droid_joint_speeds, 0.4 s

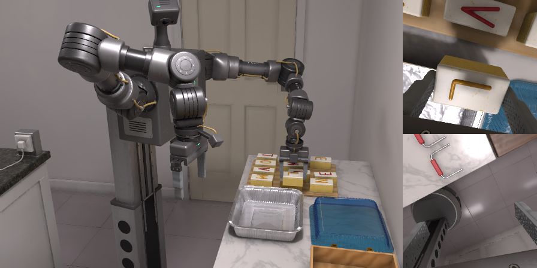R joints -21 128 20 114 -69 29 133, 413 -480 420, 0 0 -100, 0 -100 0, 110. L joints 83 38 -109 105 -69 -12 81, 468 271 114, 0 0 -100, 97 26 0, 81. Torso joints 914. Base. Camera 910 -1368 932, -43 83 -35, 89 45 -3

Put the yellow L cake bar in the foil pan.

[0.00, 0.01, 0.01, 0.01, 0.00, 0.00, 0.01, 0.00, -0.06, -0.37, 0.04, 0.07, -0.08, -0.08, 0.42, 0.27, 0.000, 0.000, 0.000, 0.000]
